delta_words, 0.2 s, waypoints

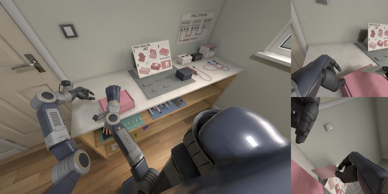R -190 420 466, 7 50 87, -32 -81 49, 0, tips 15 42 124, 16 53 126, 7 44 67, -10 41 59, -22 41 54. L -344 452 443, 61 74 28, 42 0 -91, 13, tips 15 -27 124, 15 -67 125, 7 -43 75, -10 -40 66, -22 -39 60. Base. Head -31 46. Camera 592, 0 72 69, 100 0 0

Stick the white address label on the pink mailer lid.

R down 7 tipaway 0t501504499i500497499m500500500r500500499l501500500 L right 25 down 2 away 20 tipaway 0 open 1t500501500i500500500m500500500r500501500l500501499 B500500500
